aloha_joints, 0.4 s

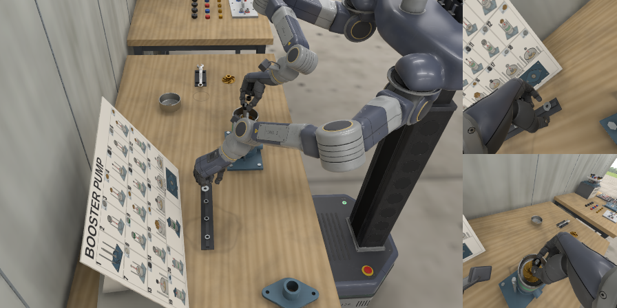R joints 3 103 -97 102 67 -108 161, 459 -4 202, 33 20 -92, 51 -86 0, 8, tips 15 30 124, 15 61 125, 7 44 66, -10 42 59, -21 41 53. L joints 37 95 -118 88 55 -44 76, 583 180 52, 0 -1 -100, -100 -2 0, 21, tips 15 -22 125, 15 -72 126, 6 -43 74, -10 -40 66, -22 -39 60. Torso joints 550. Base. Camera 588 984 959, -6 -71 -70, -100 7 2
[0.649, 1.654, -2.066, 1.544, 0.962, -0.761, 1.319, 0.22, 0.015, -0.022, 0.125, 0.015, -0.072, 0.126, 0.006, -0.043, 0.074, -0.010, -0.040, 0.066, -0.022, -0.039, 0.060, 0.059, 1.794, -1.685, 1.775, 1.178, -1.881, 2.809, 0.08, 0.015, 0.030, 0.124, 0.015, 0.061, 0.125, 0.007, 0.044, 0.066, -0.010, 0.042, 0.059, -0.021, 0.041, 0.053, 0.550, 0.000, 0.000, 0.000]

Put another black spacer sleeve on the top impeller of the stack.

[0.650, 1.655, -2.065, 1.545, 0.964, -0.762, 1.318, 0.22, 0.015, -0.022, 0.125, 0.015, -0.072, 0.125, 0.006, -0.043, 0.074, -0.010, -0.040, 0.066, -0.022, -0.039, 0.060, 0.046, 1.767, -1.740, 1.777, 1.151, -1.846, 2.847, 0.00, 0.016, 0.035, 0.123, 0.016, 0.056, 0.125, 0.007, 0.044, 0.066, -0.011, 0.042, 0.058, -0.021, 0.041, 0.053, 0.549, 0.000, 0.000, 0.000]
